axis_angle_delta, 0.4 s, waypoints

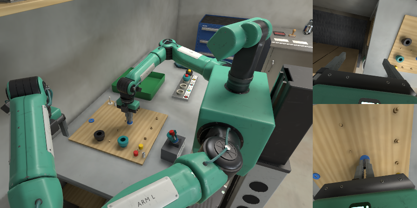R 520 -75 70, 0 -1 -100, -100 6 0, 7. L 571 341 277, 1 0 -100, 0 -100 0, 110. Camera 118 619 767, 27 -75 -60, -94 -35 2

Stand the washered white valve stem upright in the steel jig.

right position: -2.7 -7.5 3.8; rotation: 0.18 0.98 0.09 0.1; gripper: 0.0
left position: 0.0 0.0 0.0
